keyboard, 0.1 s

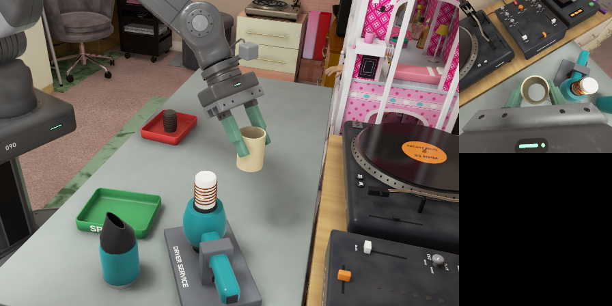R 62 369 633, 45 79 -42, -69 0 -73, 48. Camera 1356, 3 52 85, 100 -5 0

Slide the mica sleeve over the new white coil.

> a12 r14 s15 e2 x2
